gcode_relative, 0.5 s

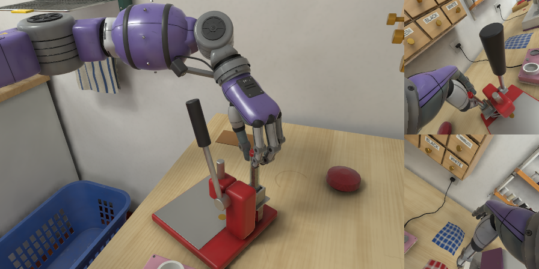R 494 60 343, 0 0 -100, 100 0 0, 96, tips 15 -12 123, 21 106 124, 4 106 125, -13 107 122. L 529 525 157, 10 -7 -99, -83 55 -12, 10, tips 15 -34 124, 21 -59 125, 4 -59 126, -12 -53 122. Camera 640 95 472, -37 77 -52, 91 40 -6

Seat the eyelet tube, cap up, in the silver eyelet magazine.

T2 G91 G1 X-0.1 Y0.0 Z-4.9 A0.0 B0.0 C0.0 S0.0
